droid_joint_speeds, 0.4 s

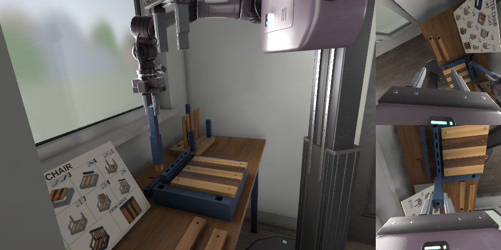R joints 95 18 -113 74 -71 11 92, 556 -103 372, -1 0 -100, -82 58 0, 24. L joints 135 39 -129 98 -77 32 -13, 503 239 576, 0 -1 -100, 43 -90 1, 63. Torso joints 946. Base. Camera 559 696 546, -15 -95 -29, -98 18 -7

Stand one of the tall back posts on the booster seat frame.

[-0.25, -0.22, -0.07, -0.30, 0.17, -0.07, -0.03, 1.00, 0.00, 0.00, 0.00, 0.01, 0.00, 0.00, 0.01, 0.42, 0.001, 0.000, 0.000, 0.000]
